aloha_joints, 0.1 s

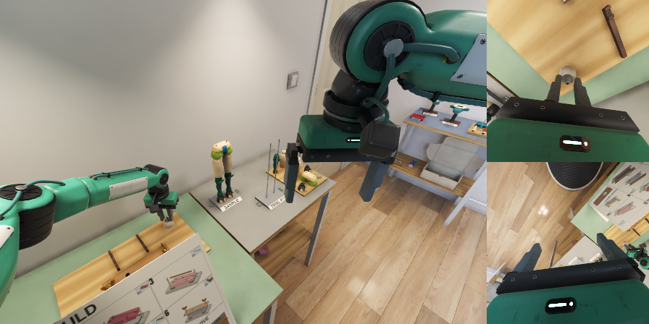R joints 121 42 -87 122 -57 97 -97, 401 -140 1247, 0 0 -100, 0 100 0, 110. L joints 81 25 -112 51 101 -64 21, 753 284 802, 1 0 -100, 6 100 0, 25. Torso joints 676. Base. Camera 145 -2 1484, 82 -2 -57, -3 -100 0
[1.411, 0.443, -1.962, 0.882, 1.754, -1.115, 0.364, 0.23, 2.120, 0.729, -1.516, 2.133, -0.998, 1.697, -1.688, 1.00, 0.676, 0.000, 0.000, 0.000]

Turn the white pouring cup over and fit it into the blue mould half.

[1.409, 0.441, -1.961, 0.879, 1.754, -1.114, 0.362, 0.23, 2.120, 0.729, -1.516, 2.133, -0.998, 1.697, -1.688, 1.00, 0.676, 0.000, 0.000, 0.000]
